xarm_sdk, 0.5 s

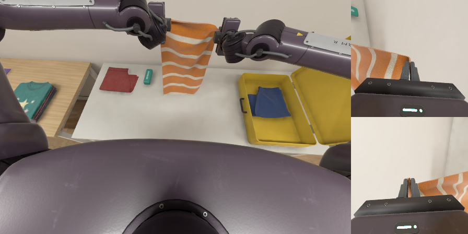R 663 -164 536, 95 0 -31, -31 0 -95, 7. L 664 87 573, 95 -1 -31, 31 0 95, 3. Base. Head 3 66. Camera 117 2 845, 40 2 -91, 5 -100 0
right.set_servo_cartesian([663.2, -164.3, 536.2, -107.9, 0.2, -90.0])
right.set_gripper_position(55)
left.set_servo_cartesian([663.8, 86.5, 573.4, 108.0, -0.1, 89.7])
left.set_gripper_position(21)
base.move(0.0, 0.0, 0.0)
head.move(3.0, 65.9)

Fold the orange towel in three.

right.set_servo_cartesian([663.0, -163.7, 536.3, -107.8, 0.2, -90.0])
right.set_gripper_position(56)
left.set_servo_cartesian([663.5, 87.1, 573.5, 107.9, -0.1, 89.7])
left.set_gripper_position(0)
base.move(0.0, 0.3, 0.0)
